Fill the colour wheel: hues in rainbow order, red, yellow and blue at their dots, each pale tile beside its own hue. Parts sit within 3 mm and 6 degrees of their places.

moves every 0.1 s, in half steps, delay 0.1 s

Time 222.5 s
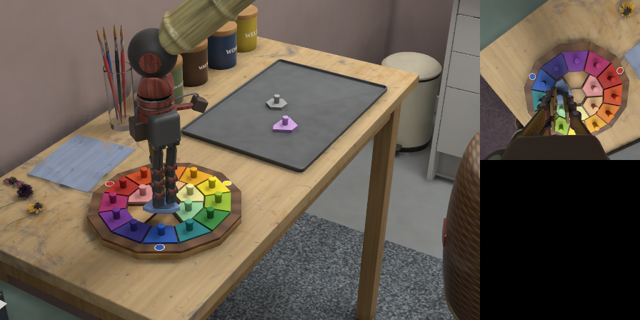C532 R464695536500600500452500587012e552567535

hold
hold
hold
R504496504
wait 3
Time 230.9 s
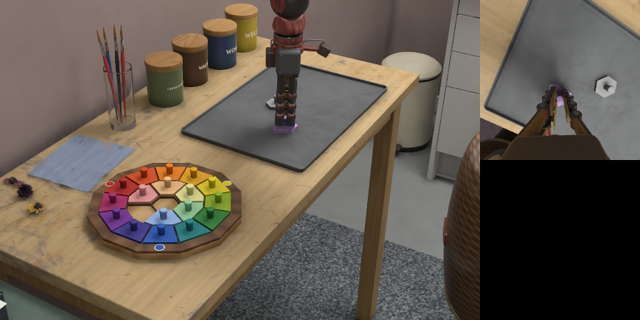C532 R525706629500600500499500600013e580558584

hold
hold
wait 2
R502488498
R502478496
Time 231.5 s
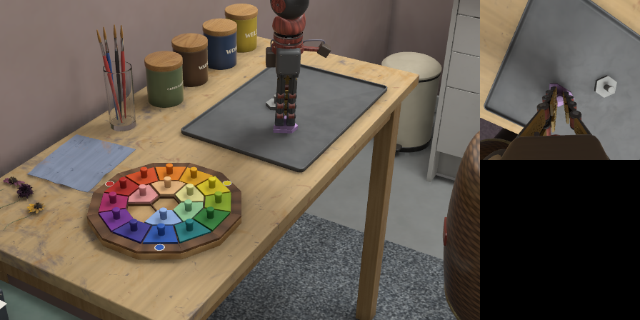C532 R525706629500600500499500600012e580559584

R500458494
R496442490500498500500
R485430480500492500500
R473430467500488500500
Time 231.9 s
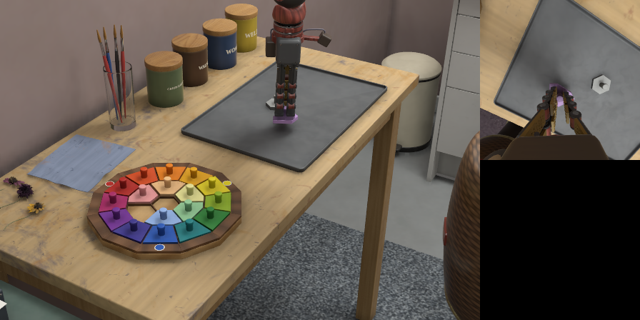C532 R524698628500600500499500600012e582555581

R458446447500482500500
R446464432500474500500
R431484414500468498500
R419492402500464500500
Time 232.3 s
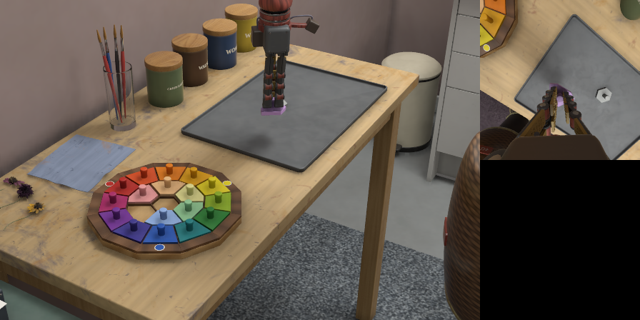C532 R515689617500600501484499599012e582550574

R415496394500462500500
R413496392498460502500
R413496390498458502500
R413498390498458502500
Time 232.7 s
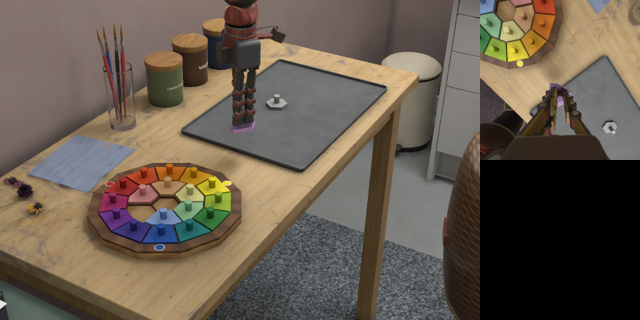C532 R498688597501600501458500591012e574551565

R411496391500458502500
R411496393498460502500
R413496392498460500500
R413498394498460500500
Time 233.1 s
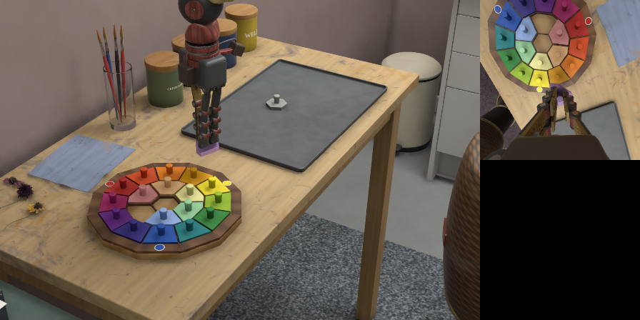C532 R480689575501600501434500575012e564556555

R413496396500460502500
R417498400500462502500
R427496410498466502500
R438496426498470502500
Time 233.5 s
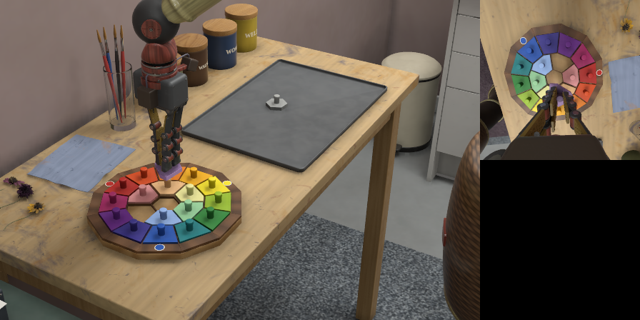C532 R462689554501600501416500555012e554564544

R454496445498476502500
R467496461498484502500
R481502477498490502500
R492508488
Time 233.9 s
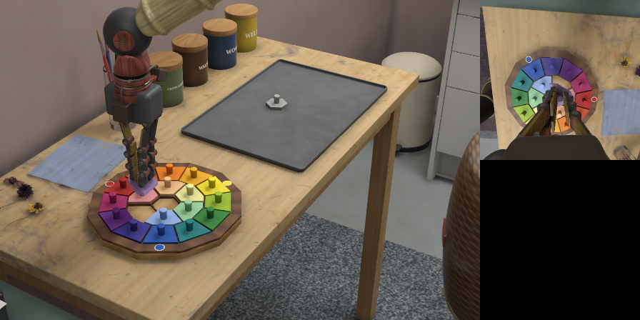C532 R453689543501600500409500542012e548571539

R500516498
R502518500
R502520502
R502518502
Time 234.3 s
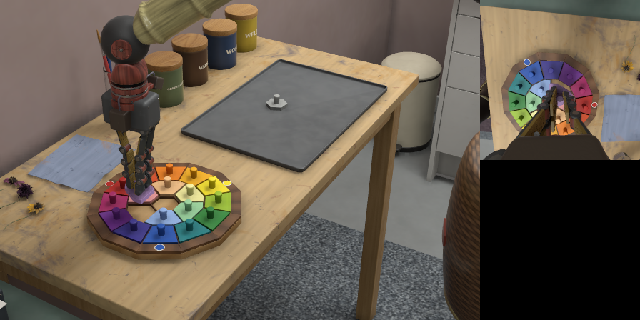C532 R452693542500600500409500541012e546574538

R502510502
hold
hold
hold
hold
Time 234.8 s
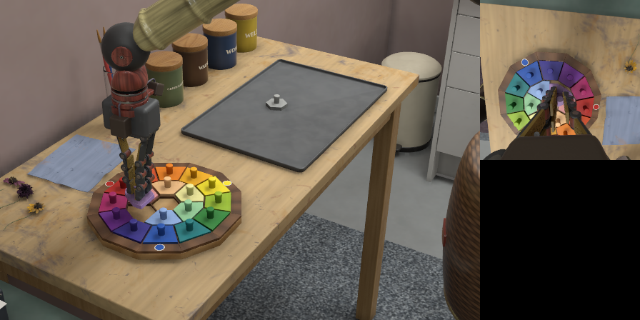C532 R452695542500600500409500541012e546575538

hold
R504498504
R506496506
hold
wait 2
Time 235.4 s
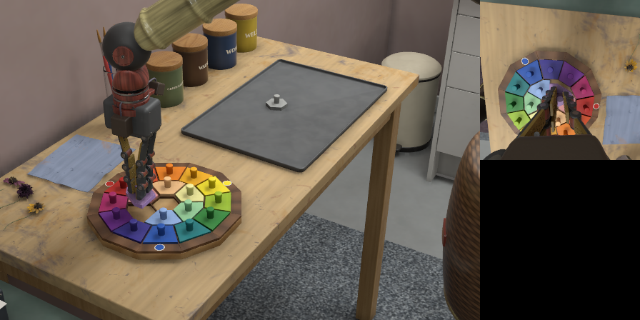C532 R452695542500600500409500541012e546575538

hold
R502508500
R502518502
R504528502
R502526502
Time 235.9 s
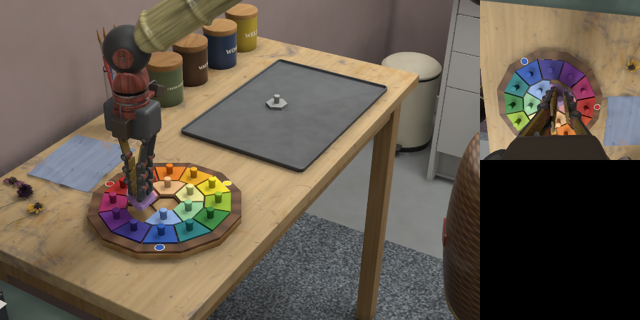C532 R452697542500600500409500541012e545576538

R502524500
R502518500
R504512502
R504506502
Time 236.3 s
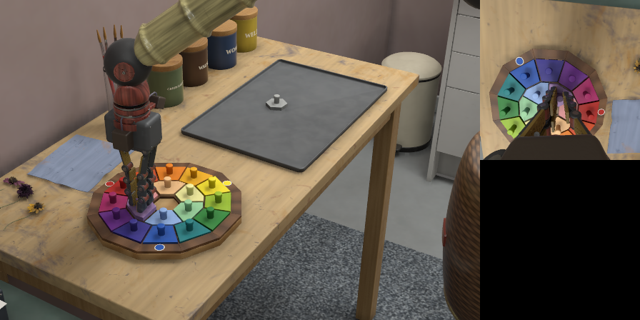C532 R452703542500600500409500541012e544579538

hold
R502498502
hold
hold
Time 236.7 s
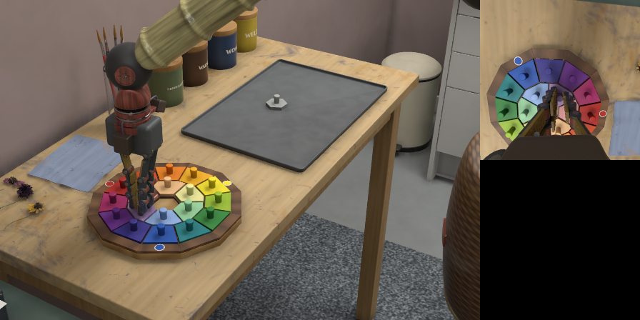C532 R452704542500600500409500541012e543580538

R502496502500500500515
hold
hold
hold
hold
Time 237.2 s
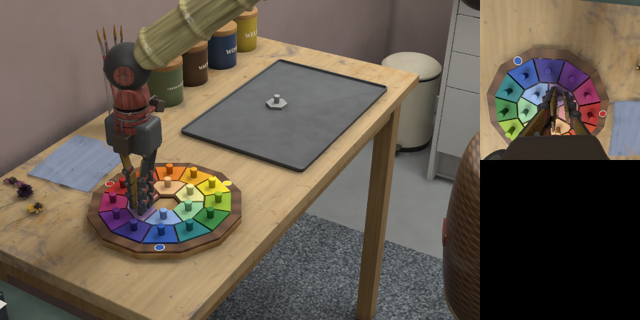C532 R452704542500600500409500541013e543580538

hold
hold
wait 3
R504492500
R504484502
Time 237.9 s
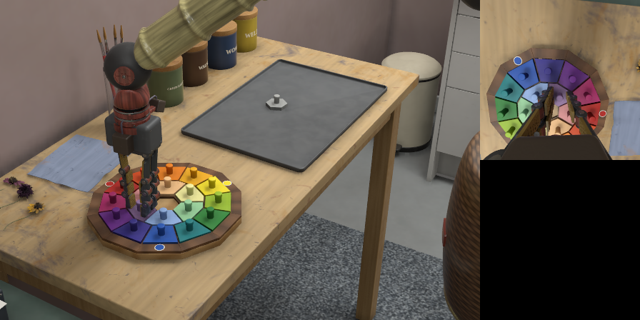C532 R452704542500600500409500541027e543580538

R504468504
R508458510
R517452524500504500500
R527456539500508500500
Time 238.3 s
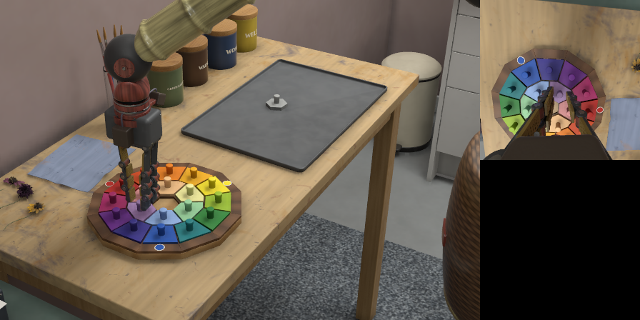C532 R452699543500600500409500541027e545577538

R538468561500510500500
R548484579500512500500
R561494598500518500500
R569496612500520500500
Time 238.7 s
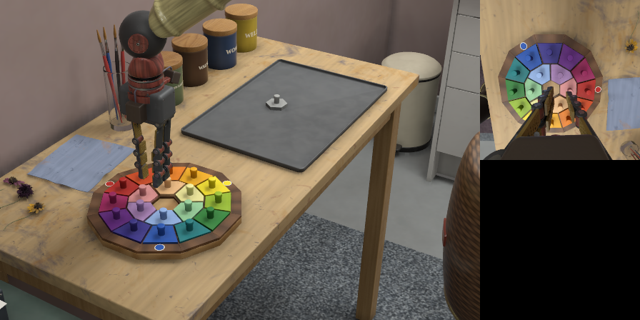C532 R459693554500600500412500547027e550570544

R576494622500522500500
R580496626500522498500
R580498626502522498500
R578498626502522498500
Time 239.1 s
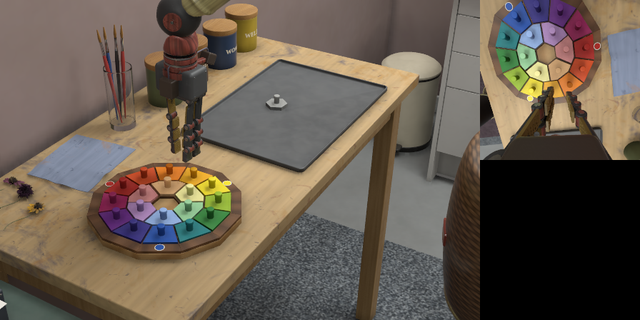C532 R473693577500600499419500559027e558563555

R578498626502522500500
R578496626500522500500
R580496626500522500500
R580496626502522498500
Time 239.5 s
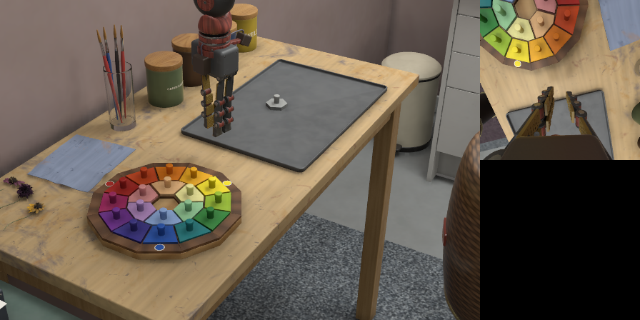C532 R488693602499600500429500571027e566560568

R578496624502522498500
R578498622502522498500
R576496622502522500500
R573496616502520500500
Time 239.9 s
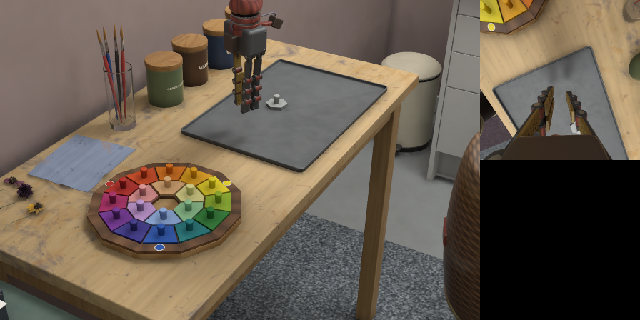C532 R504693627500600499441500581027e573559580

R565496604502518500500
R557496586502516498500
R544496567502512498500
R531496547502510500500
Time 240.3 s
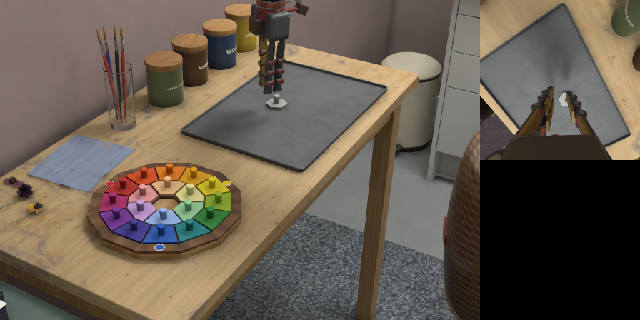C532 R517693649500600499452501588027e580561591

R519502527502506500500
R510508512
R504514502
R502518498
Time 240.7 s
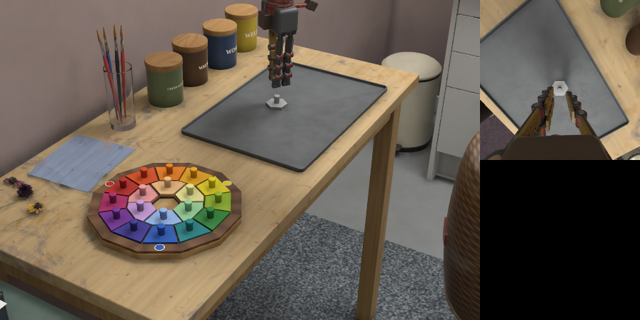C532 R521694656500600500456500590027e581563595

R502520498
R502518498
R502510498
hold
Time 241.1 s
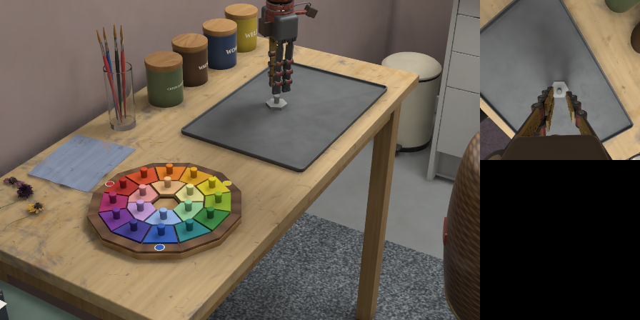C532 R522699656500600500456500590027e580565596

hold
hold
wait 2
R500496496
R500496494
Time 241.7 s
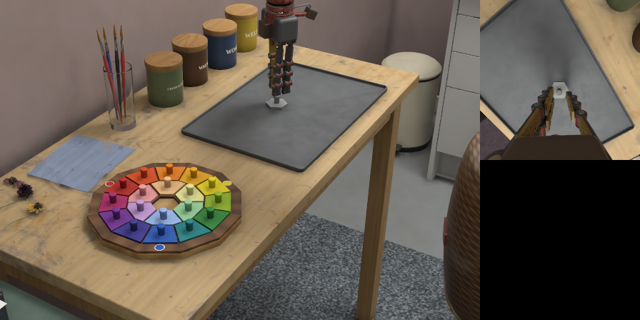C532 R521699656500600500456500590027e580565596

hold
hold
hold
R502506498
R500518496
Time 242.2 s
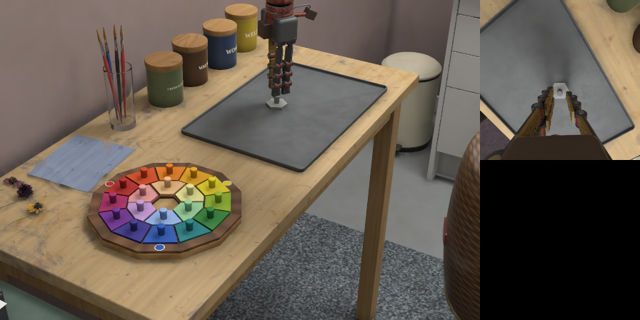C532 R521699656500600500456500590027e580565596

R500526496
R498524496
R500518498
R502510496
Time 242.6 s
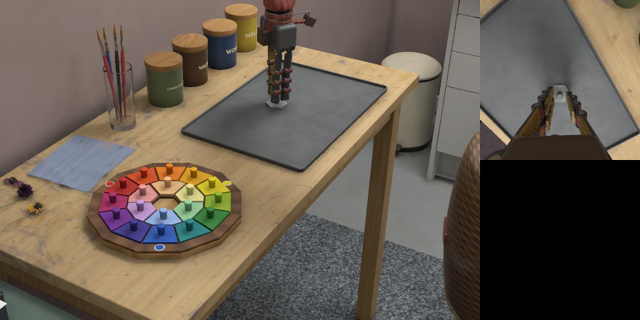C532 R521704656500600500456500590027e579568597

R502502498
hold
R502496498
R502496498500500500473
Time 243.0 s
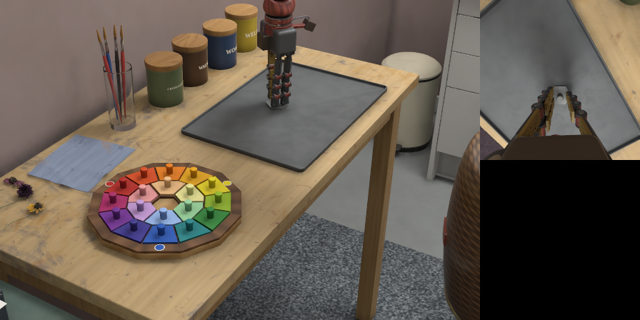C532 R521706655500600500456500590027e578569597

hold
hold
hold
hold
hold
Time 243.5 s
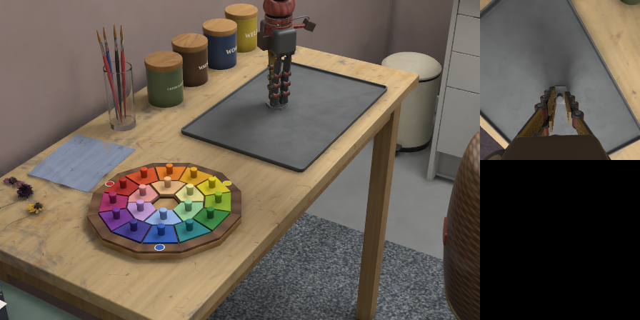C532 R521706655500600500456500590015e578569597

hold
hold
hold
hold
R502488498
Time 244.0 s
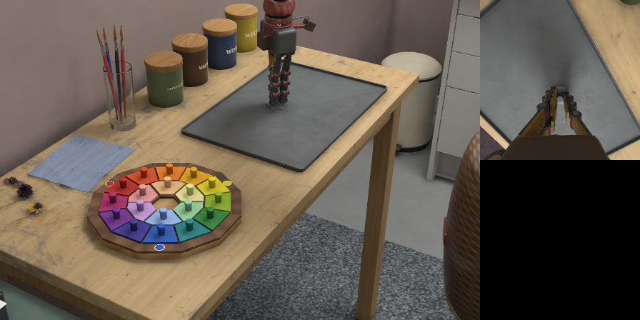C532 R521706655500600500456500590012e578569597

R502478498
R500458494
R498442488
R489430474
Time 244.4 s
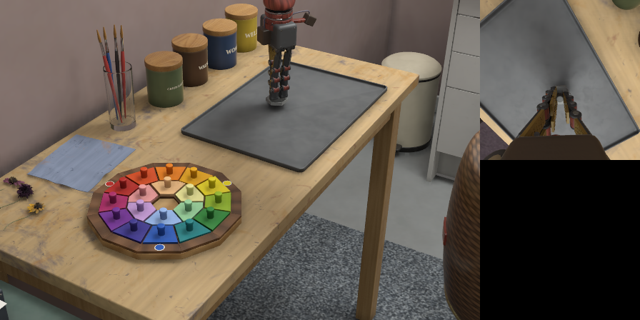C532 R521701655500600500456500590012e579567596

R481430459
R468446435500498500500
R456464415
R445482394500496500500
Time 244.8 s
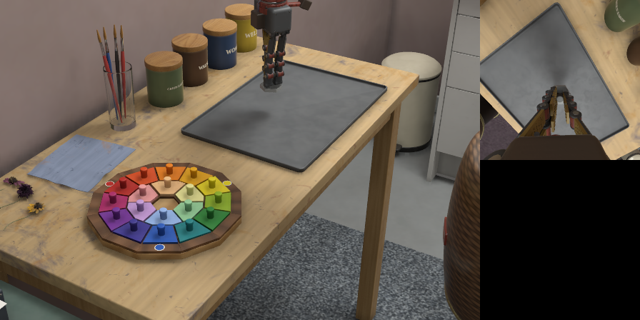C532 R516690646500600501456499590012e580559589

R437492380498496500500
R432496372498496500500
R432498368498496500500
R430496368
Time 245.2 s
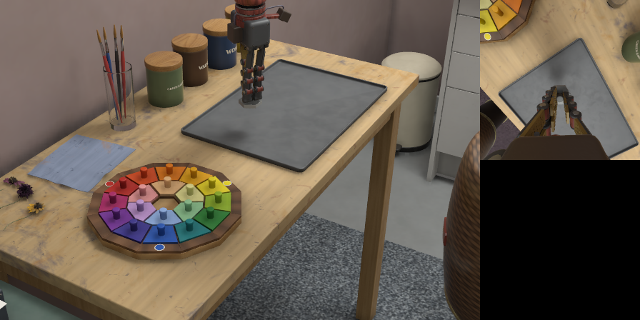C532 R503689622500600501453500589012e575556578

R430496366498496502500
R430496366498496502500
R430496366498496502500
R430496368498496500500
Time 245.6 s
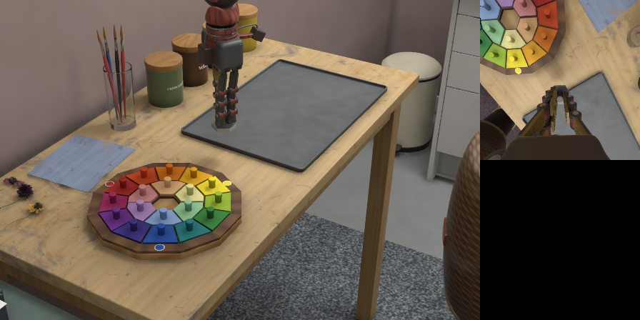C532 R489689596500600501451500587012e568556565

R430496368498496500500
R432498370498496500500
R434498376498496502500
R443496390498496502500
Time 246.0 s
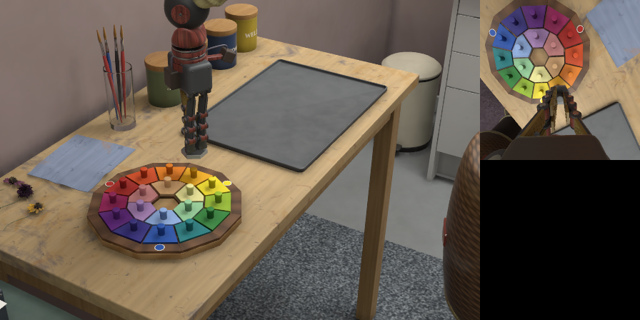C532 R474689569501600501449500586012e561559552

R451496407
R464496429498498502500
R475498451
R485502472
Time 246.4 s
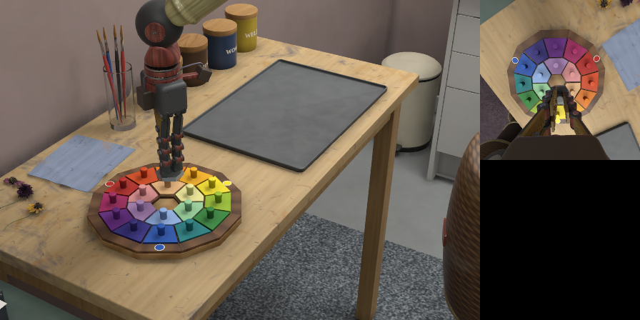C532 R465689551500600501447500585012e555563543

R494508486
R500516496
R502520500
R502520502
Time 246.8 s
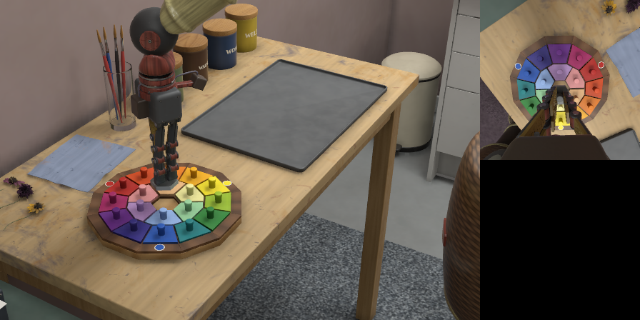C532 R463692549500600500447500585012e553565541

R502516502
R504508502
hold
Re484508502
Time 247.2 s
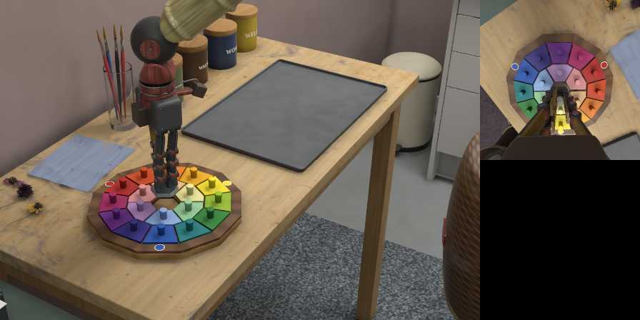C532 R463695549500600500447500585012e552567541

R502496502
hold
hold
hold
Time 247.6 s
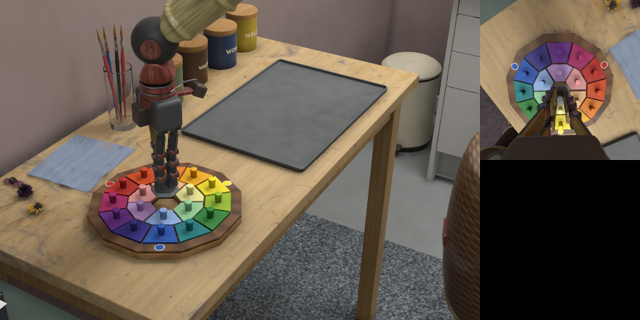C532 R463695549500600500447500585012e552567541

hold
hold
R504496504
hold
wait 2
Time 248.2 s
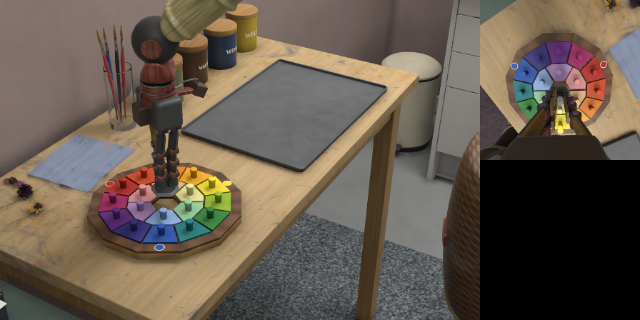C532 R463695549500600500447500585012e552567541

R502506502500498500500
R502518502500496500500
R504528502
R502528500
R504524500
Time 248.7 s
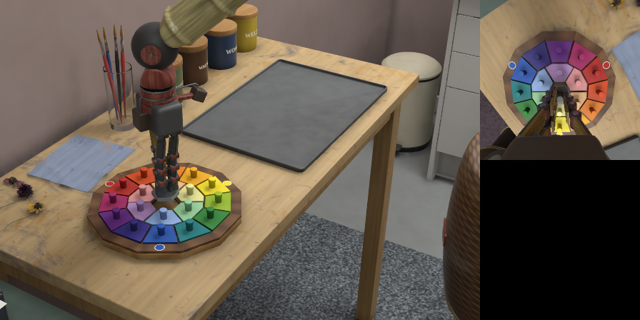C532 R463698549500600500446500584012e551569541

R504520500
R504512502
R502506502
hold
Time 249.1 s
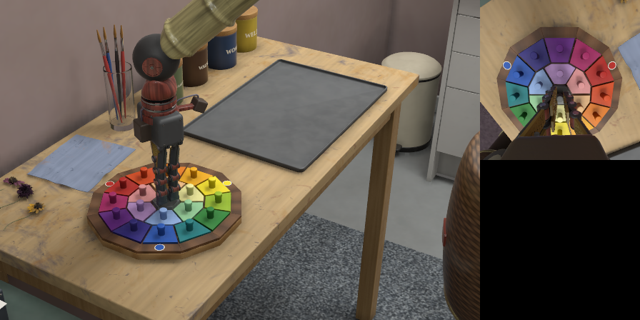C532 R463703549500600500446500584012e549571542

R502498502
hold
hold
R502496502500500500514
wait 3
